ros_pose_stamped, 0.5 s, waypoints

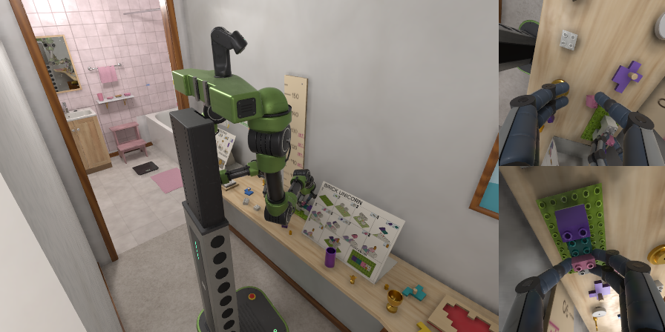R 491 61 921, -5 19 -98, -100 -1 5, 21, tips 0 -19 144, 12 22 146, -12 16 145. L 342 172 973, 0 0 -100, 91 41 0, 37, tips 0 28 146, 12 -27 147, -12 -27 146. Base. Camera -403 -953 1893, 42 77 -47, 86 -50 -5
right_pose: {position: {x: 0.4906, y: 0.0607, z: 0.9211}, orientation: {x: -0.707, y: 0.701, z: 0.086, w: 0.049}}
right_gripper: {position: 0.0214}
right_thumb: {thumb_x: 0.0000, thumb_y: -0.0191, thumb_z: 0.1445}
right_index: {index_x: 0.0115, index_y: 0.0224, index_z: 0.1457}
right_middle: {middle_x: -0.0115, middle_y: 0.0163, middle_z: 0.1449}
left_pose: {position: {x: 0.3416, y: 0.1724, z: 0.9732}, orientation: {x: 0.544, y: 0.839, z: 0.001, w: 0.000}}
left_gripper: {position: 0.0374}
left_thumb: {thumb_x: 0.0000, thumb_y: 0.0277, thumb_z: 0.1457}
left_index: {index_x: 0.0115, index_y: -0.0267, index_z: 0.1466}
left_middle: {middle_x: -0.0115, middle_y: -0.0270, middle_z: 0.1464}
base: {forward: 0.0000, left: 0.0000, turn_left: 0.000}

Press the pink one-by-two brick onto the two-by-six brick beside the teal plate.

right_pose: {position: {x: 0.4885, y: 0.0596, z: 0.9121}, orientation: {x: -0.707, y: 0.701, z: 0.085, w: 0.045}}
right_gripper: {position: 0.0029}
right_thumb: {thumb_x: 0.0000, thumb_y: -0.0042, thumb_z: 0.1385}
right_index: {index_x: 0.0115, index_y: 0.0074, index_z: 0.1417}
right_middle: {middle_x: -0.0115, middle_y: 0.0083, middle_z: 0.1428}
left_pose: {position: {x: 0.3422, y: 0.1727, z: 0.9730}, orientation: {x: 0.544, y: 0.839, z: 0.001, w: 0.000}}
left_gripper: {position: 0.0375}
left_thumb: {thumb_x: 0.0000, thumb_y: 0.0275, thumb_z: 0.1456}
left_index: {index_x: 0.0115, index_y: -0.0268, index_z: 0.1466}
left_middle: {middle_x: -0.0115, middle_y: -0.0269, middle_z: 0.1464}
base: {forward: 0.0000, left: -0.0001, turn_left: 0.000}
